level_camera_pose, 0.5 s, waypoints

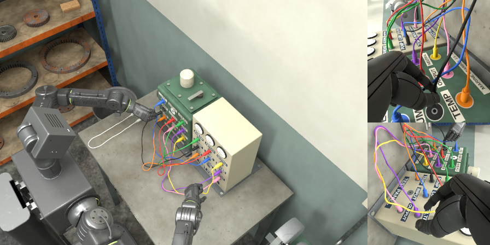R 54 1257 570, 63 69 36, -49 -1 87, 9, tips 13 24 105, 12 55 106, 5 36 62, -8 34 55, -18 33 50. L -150 1322 996, 65 60 47, -58 0 81, 0, tips 12 -30 105, 14 -45 106, 5 -37 57, -8 -34 51, -18 -34 46. Base. Camera 1464, -1 81 59, 100 1 0
R514814393563569536451499587009t500500500i500500500m500500500r500500500l500500500 L462830499565560547442500581000t500500500i500500500m500500500r500500500l500500500 B500500500

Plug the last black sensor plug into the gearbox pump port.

L463830501565560547442500581000t501491498i501508498
